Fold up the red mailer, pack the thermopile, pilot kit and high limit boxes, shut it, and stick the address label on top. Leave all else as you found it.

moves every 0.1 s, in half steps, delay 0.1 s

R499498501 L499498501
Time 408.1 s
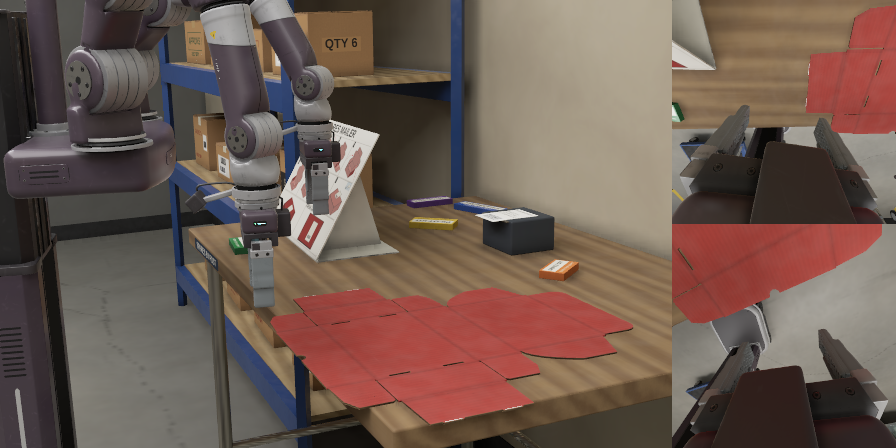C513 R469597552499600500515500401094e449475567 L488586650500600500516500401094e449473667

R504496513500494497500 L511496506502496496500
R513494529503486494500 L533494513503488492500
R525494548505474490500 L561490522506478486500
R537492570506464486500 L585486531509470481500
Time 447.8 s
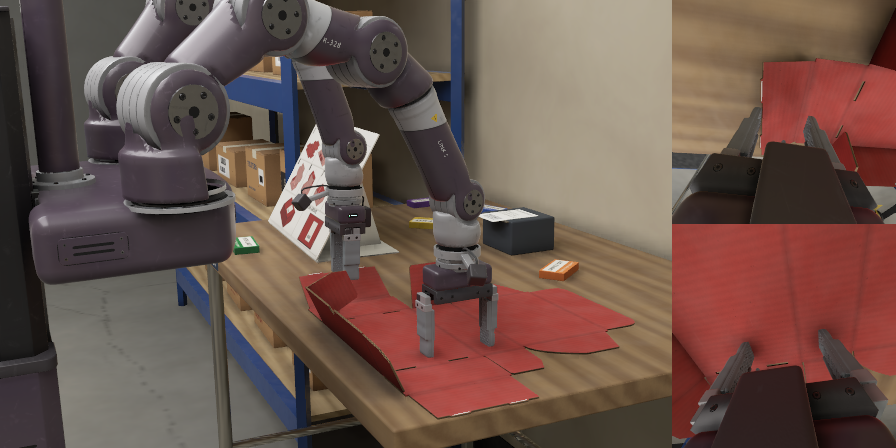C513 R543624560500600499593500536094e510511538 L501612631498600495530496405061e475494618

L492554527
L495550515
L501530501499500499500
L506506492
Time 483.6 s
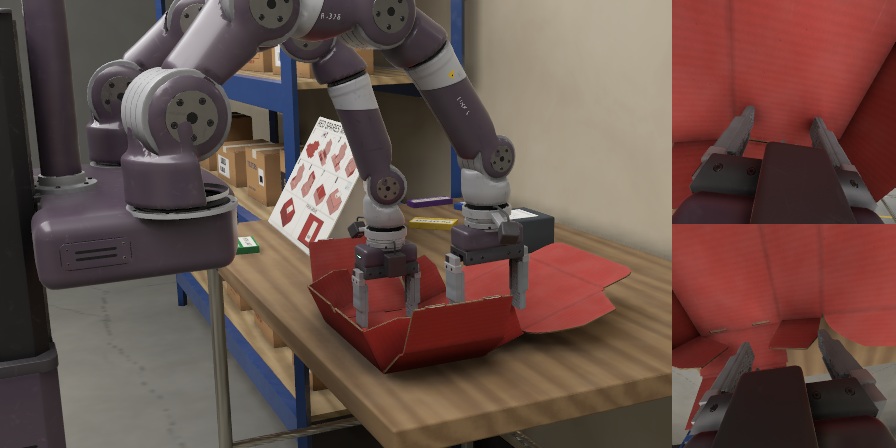C513 R551605552503600501594497535092e510496530 L518623595500600500407500464081e488504592

R449496479497496506500
R450502478497492508500
R451506482492492515500
R454508485491492522500
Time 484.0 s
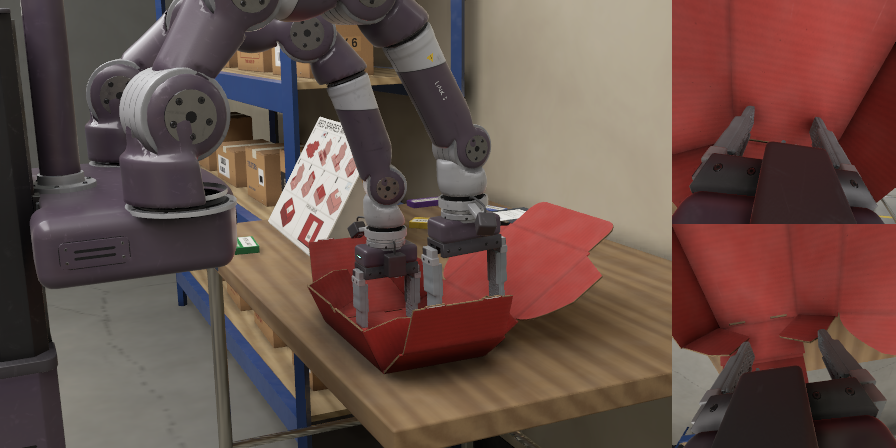C513 R543602549503600501592497538092e506490528 L518623595501600500407501464081e488504592

R457512488490492525500
R461516490492492524500
R466520490493492522500
R472524493492494521500
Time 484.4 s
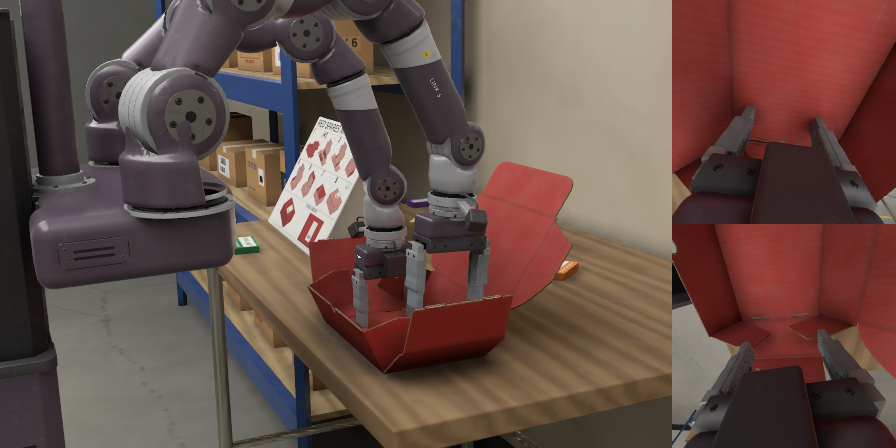C513 R535601547492600497590509543091e505489528 L518623595501600500407501464081e488504592

R476526492494498517503
R480528493
R487530495497500506500 L496530501
R496530498499500499500
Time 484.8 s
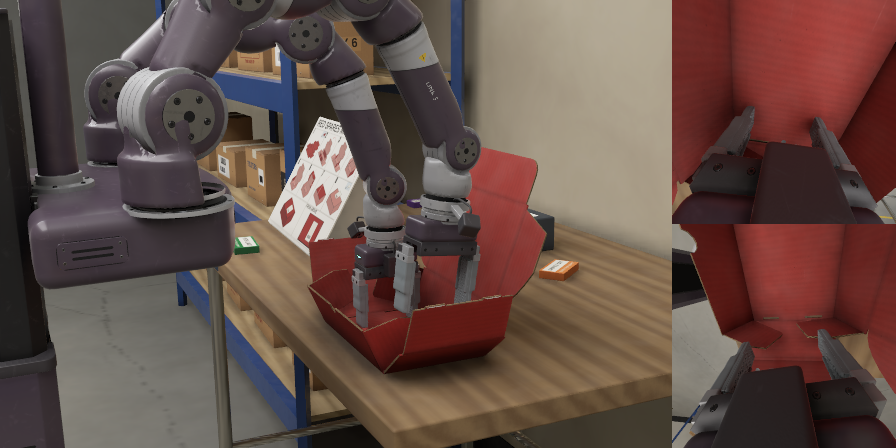C513 R531603545487599496589513544092e505489529 L518623595501600500407501464081e488505592

R503530506499506496500
R507530510499514496492
R509530510497520497500
R510532507499524499480 L496532501
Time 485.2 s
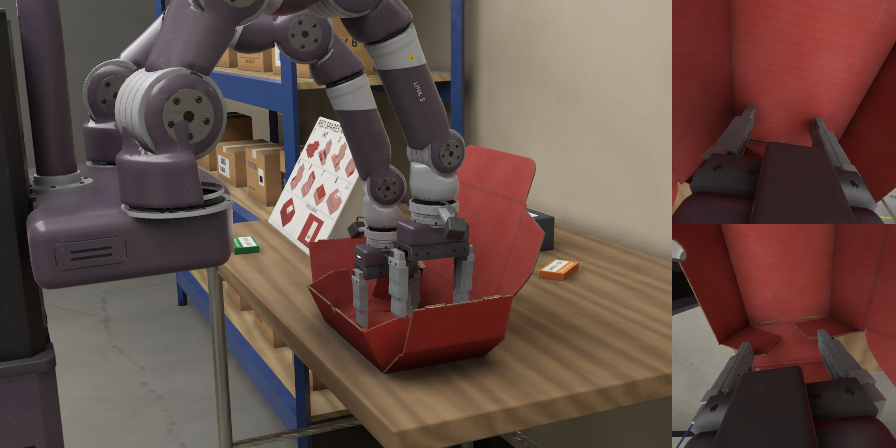C513 R531604547497600499593503537082e503489529 L518623595501600500407501464081e488505592

R507534507500524497500
R505532506500520497488
R503534503500516500500
R504530502500512500492
